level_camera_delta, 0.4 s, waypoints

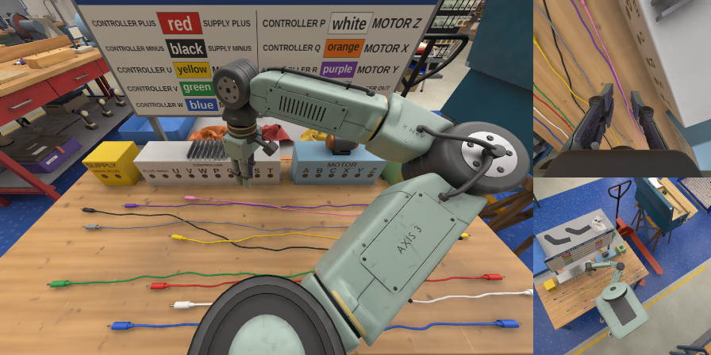R -55 361 349, -1 100 0, 47 0 88, 28. Base. Head 0 46. Camera 477, 0 72 69, 100 0 0

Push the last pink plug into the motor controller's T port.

R341517499500463501500 B500500500 E501500
